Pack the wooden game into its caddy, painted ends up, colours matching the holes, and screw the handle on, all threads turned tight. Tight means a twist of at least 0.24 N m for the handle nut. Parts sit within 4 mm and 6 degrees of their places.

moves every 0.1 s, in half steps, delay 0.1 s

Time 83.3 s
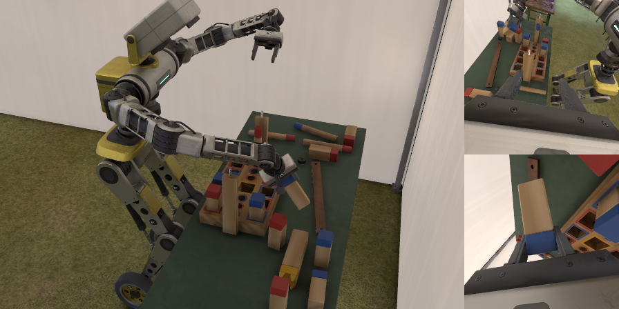C535 R546746568541578547414551491045e453686538 L527693691473550418405500531071e480695760

R502504632540522529500e535502534
R496502631539520531500
R489502631537520531500
R483504630535518534500
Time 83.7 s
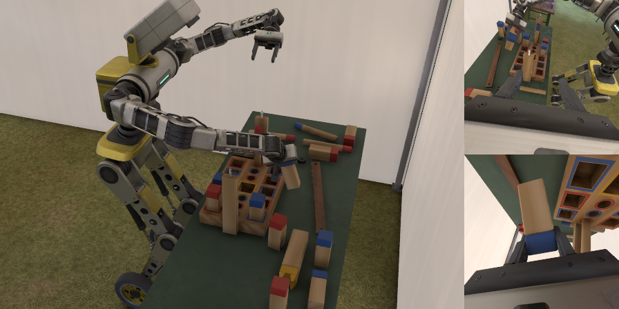C535 R546747594534572561406532515045e459687544 L527693691473550418405500531071e480695760

R479506620533514532500
R477510607528512529500
R482520573518510521500
R490528541510504510500
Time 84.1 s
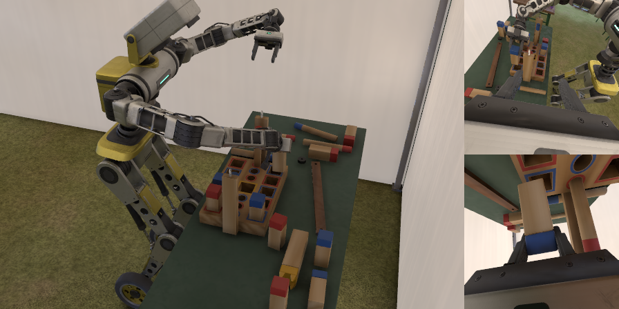C535 R541750620525563574405502530045e465691552 L527693691473550418405500531071e480695760

R495522515
hold
R500500498500500500500
hold
hold
